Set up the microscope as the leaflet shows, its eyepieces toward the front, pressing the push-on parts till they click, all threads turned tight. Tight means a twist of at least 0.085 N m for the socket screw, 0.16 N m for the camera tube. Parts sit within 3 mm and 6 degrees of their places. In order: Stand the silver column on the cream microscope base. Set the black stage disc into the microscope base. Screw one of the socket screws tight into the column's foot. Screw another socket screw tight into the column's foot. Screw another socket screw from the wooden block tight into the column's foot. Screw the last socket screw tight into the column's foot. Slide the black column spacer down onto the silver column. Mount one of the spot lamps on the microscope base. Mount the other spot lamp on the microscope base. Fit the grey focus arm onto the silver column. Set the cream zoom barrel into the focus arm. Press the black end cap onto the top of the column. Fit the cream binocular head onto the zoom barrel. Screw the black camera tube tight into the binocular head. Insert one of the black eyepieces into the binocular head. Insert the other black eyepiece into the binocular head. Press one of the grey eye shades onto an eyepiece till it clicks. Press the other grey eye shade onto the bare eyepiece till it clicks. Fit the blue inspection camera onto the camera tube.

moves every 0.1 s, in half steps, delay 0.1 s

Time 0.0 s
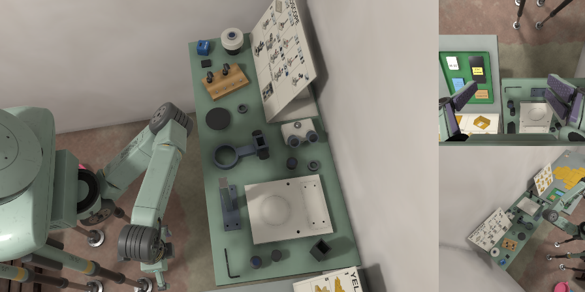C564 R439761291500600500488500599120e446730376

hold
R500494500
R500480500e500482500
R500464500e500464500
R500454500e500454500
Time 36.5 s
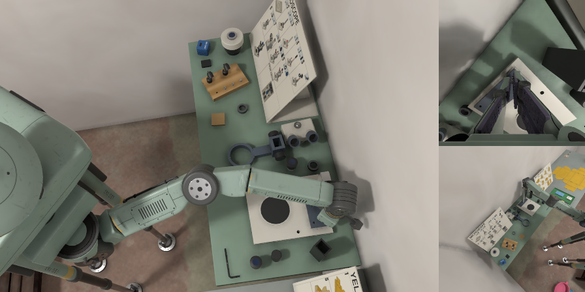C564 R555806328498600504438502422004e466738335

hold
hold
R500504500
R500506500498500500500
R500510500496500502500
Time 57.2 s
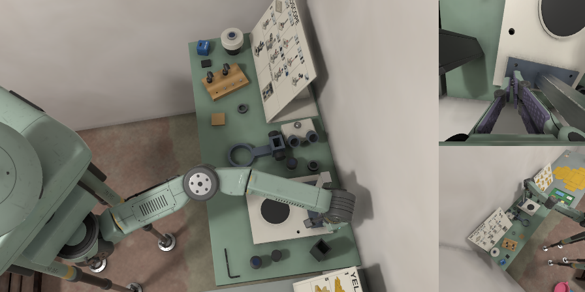C564 R554810327499600509490491599008e466744339

R502502500500524502500
hold
hold
hold
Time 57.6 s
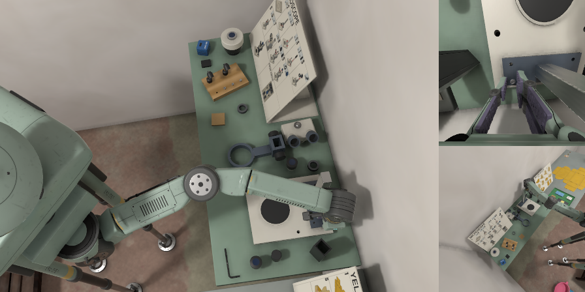C564 R555810327499600509495491599018e466744339

hold
R500500502500460496500
R500500502502418492500
R500500502502398492500
R502500500500398492500
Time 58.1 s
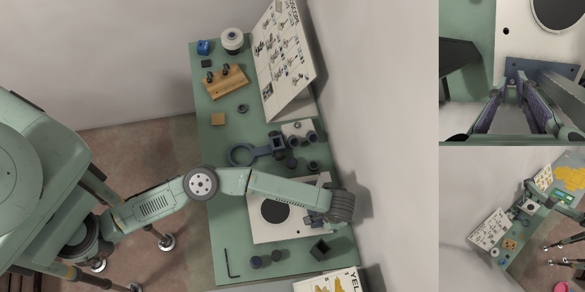C564 R555810327499600510459491591018e467744338

R502500502499396490500
R500500502501396490500
R500498502501398490500
R500498502501396490500
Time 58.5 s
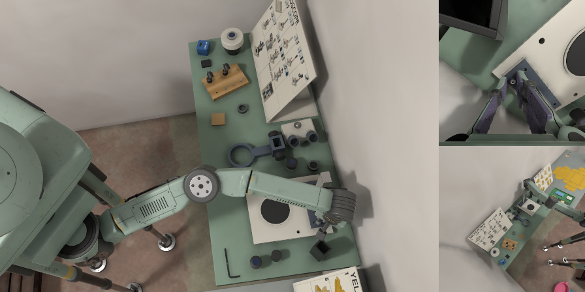C564 R555810327499600509408495540018e467743338

R500500502501398490500
R500500502501394490500e500490494
R500500500501396490500
R498500502501402490500
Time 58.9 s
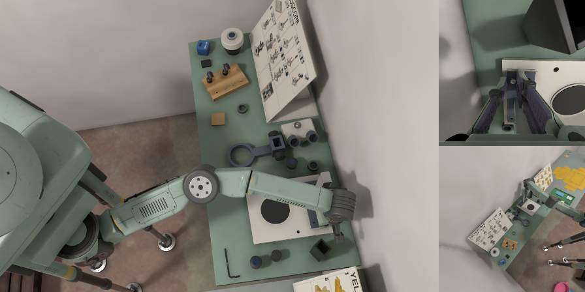C564 R555810328499600510409503460018e467741337

R498500500500436494500
hold
R500500500
R500500500500500500489
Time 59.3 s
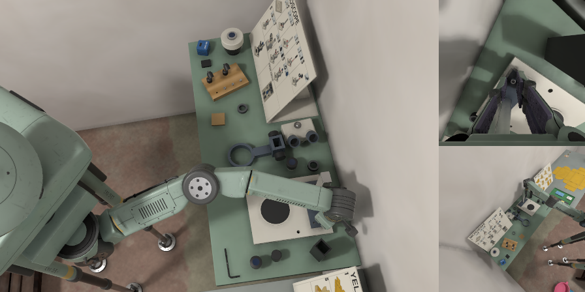C564 R555810328499600509424505436018e466741337

hold
hold
hold
R500500504500508500500
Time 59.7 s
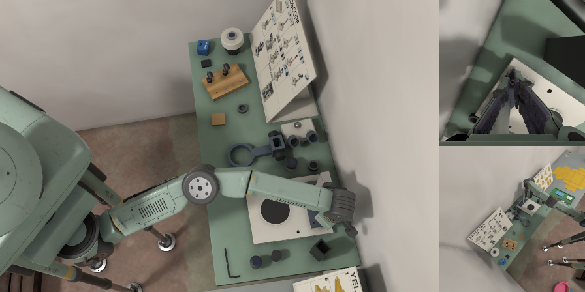C564 R554810327499600509424505436006e466741337

R502500502500542504500
R502500502500578508497
R502502502500598508500
R502502502500602508500
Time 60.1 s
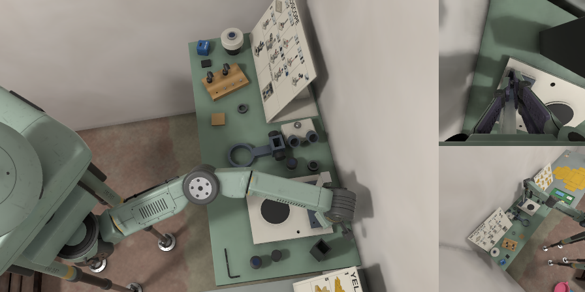C564 R555810327499600509406502466006e466742337

R502502502499606510500
R502502502499606510500e502504498
R502502500501606510500
R502502500501606510500
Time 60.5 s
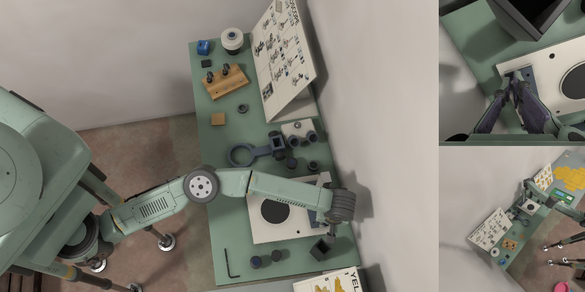C564 R555810327499600509408496538005e467743337

R500502500499604510500
R500502500499606510500
R500502500498606508500
R500502500500598508512
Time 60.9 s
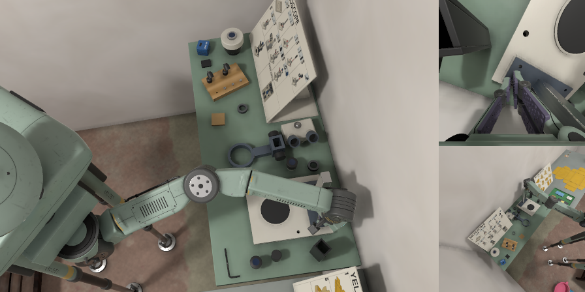C564 R554810327499600509458491590004e466744339

R500502502500564506500
R502502500500526504500
hold
R500500498
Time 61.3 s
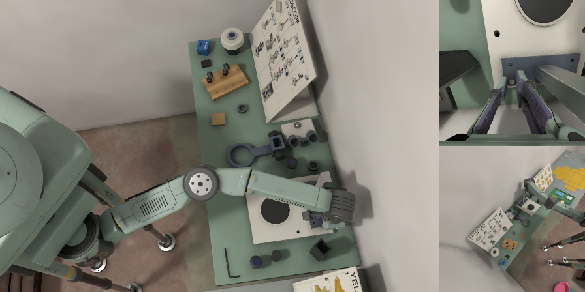C564 R555810327499600510495490599018e467745339

hold
hold
hold
R500500500500460496500
R502500502500418492500
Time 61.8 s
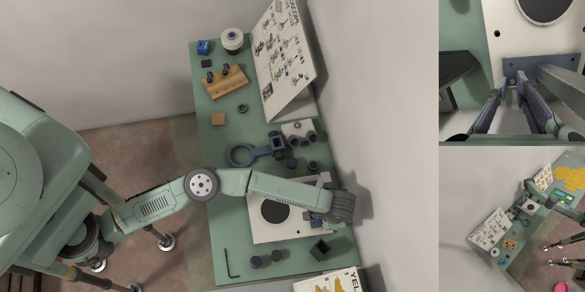C564 R554810327499600510492490599018e467745339

R502500502501400490500
R500500502501398490500
R500500500501398490500
R500498502501396490500e500488494
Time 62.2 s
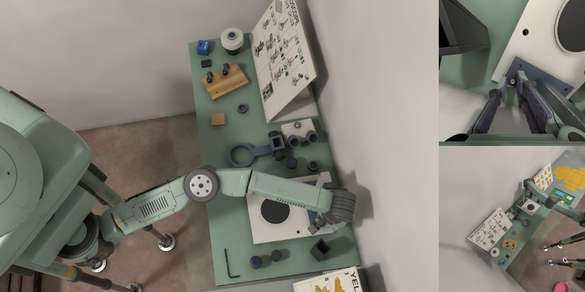C564 R555810327499600510429493570018e467744338

R500498502501394490500
R500498502501396490500
R500502502499396490500
R500500502499398490500
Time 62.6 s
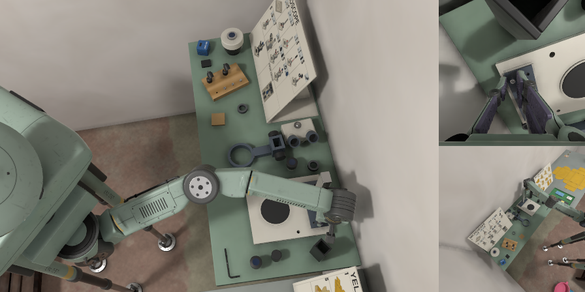C564 R555810327499600510400500494018e467742337

R498500502501396490500
R498498502501402490500
R500500500502438494500
R500500500500476498500
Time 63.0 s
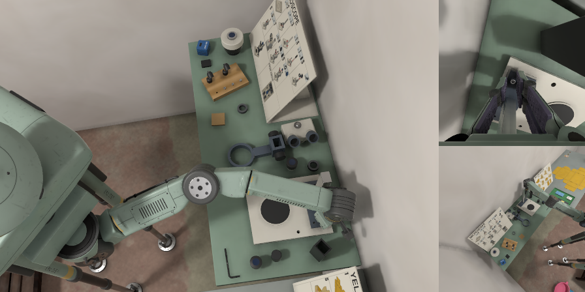C564 R555810328499600510423506437018e466741337

hold
R500500500500500500489
R500500500500500500500
hold
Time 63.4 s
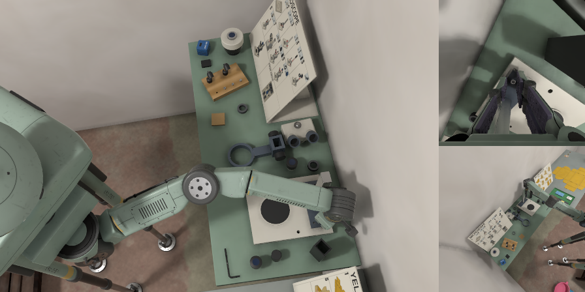C564 R554810328499600510424505435011e466741337

hold
R500500504500506500500
R500500502500540504500
R502500502500580508497
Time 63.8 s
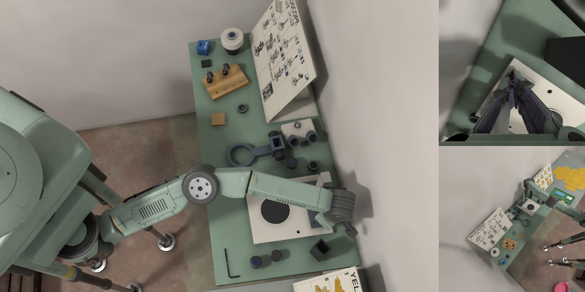C564 R554810327499600509421505438006e466741337

R502500502501600510500
R502500502499604510500e500504500
R502500502498604508500
R502500502498606508500
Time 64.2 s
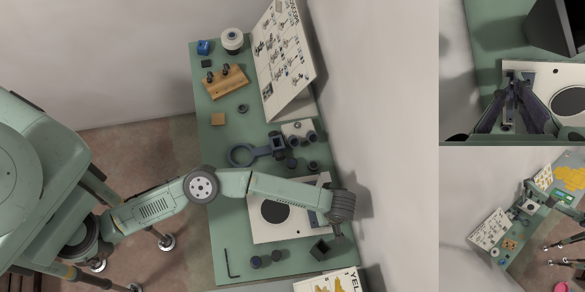C564 R555810327499600509400498502005e467742337

R502500502501606510500
R500500500501606510500
R500500500501604510500
R500500500499606510500
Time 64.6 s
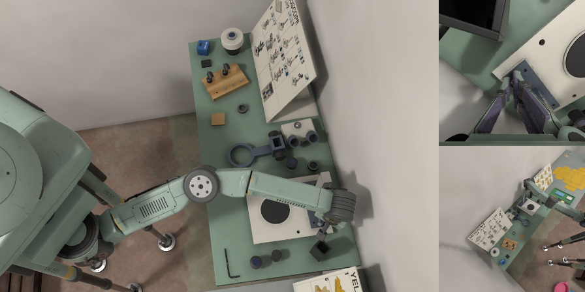C564 R555810327499600509428493569004e466744338

R500500502501604510500
R500502502500598508512
R500502502500562506500
R502502502500524504500
